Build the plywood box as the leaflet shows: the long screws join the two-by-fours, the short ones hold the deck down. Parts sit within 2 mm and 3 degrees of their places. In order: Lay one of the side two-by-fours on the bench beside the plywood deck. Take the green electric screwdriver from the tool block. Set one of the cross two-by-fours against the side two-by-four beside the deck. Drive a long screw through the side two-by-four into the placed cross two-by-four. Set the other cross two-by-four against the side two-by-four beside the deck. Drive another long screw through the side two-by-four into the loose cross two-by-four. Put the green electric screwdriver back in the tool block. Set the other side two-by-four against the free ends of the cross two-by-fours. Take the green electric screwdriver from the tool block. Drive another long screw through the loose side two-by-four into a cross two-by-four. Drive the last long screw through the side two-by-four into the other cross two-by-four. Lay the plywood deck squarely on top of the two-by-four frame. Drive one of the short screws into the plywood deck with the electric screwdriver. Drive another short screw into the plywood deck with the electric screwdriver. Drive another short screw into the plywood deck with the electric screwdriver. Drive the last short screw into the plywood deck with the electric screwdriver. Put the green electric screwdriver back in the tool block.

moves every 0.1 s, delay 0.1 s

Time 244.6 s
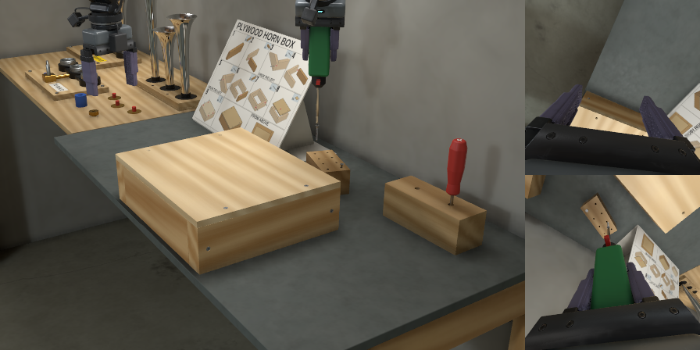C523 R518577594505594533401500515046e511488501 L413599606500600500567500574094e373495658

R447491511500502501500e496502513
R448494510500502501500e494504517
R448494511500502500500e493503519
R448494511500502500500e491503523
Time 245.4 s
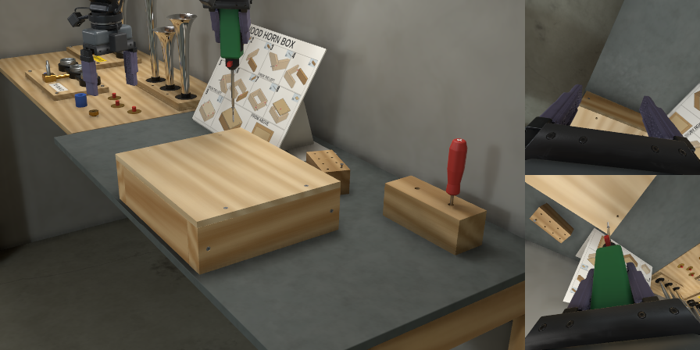C523 R476572603507594533402500521046e504491517 L413599606500600500567500574094e373495658

R498510500
hold
hold
hold
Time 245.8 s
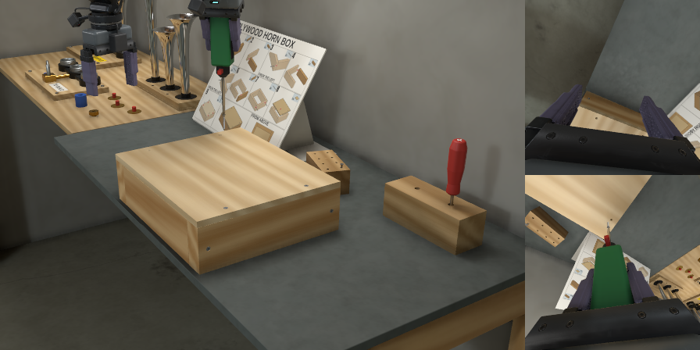C523 R474576603507594533402500521046e504493517 L413599606500600500567500574094e373495658

hold
hold
hold
hold
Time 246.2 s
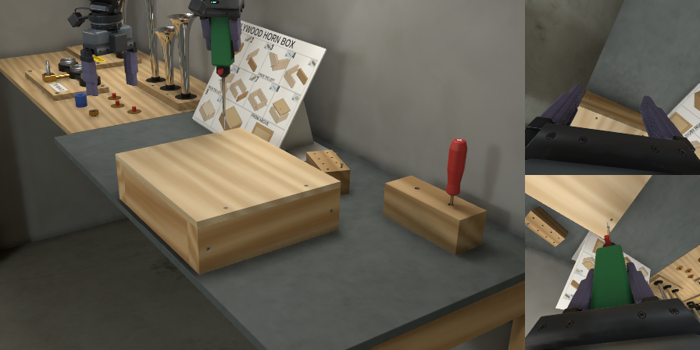C523 R474576603507594533402500521046e504493517 L413599606500600500567500574094e373495658

hold
R496500502
R491502503
R492504502
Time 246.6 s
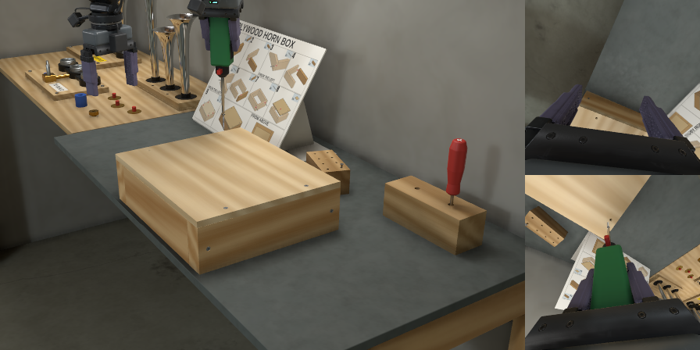C523 R472576604507594533402500521046e503494519 L413599606500600500567500574094e373495658

R497505501
R500505500
R500505500
R500506500
